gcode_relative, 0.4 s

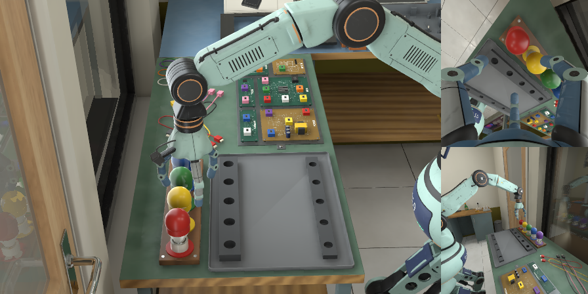R 594 123 177, 1 0 -100, 27 -96 0, 98, tips 0 -57 147, 49 28 147, -49 29 147. Base. Camera 504 1289 1061, 2 -83 -56, -100 0 -3

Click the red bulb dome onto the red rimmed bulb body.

G91 G1 X-33.9 Y-23.6 Z22.2 A0.0 B0.0 C0.0 S99.6
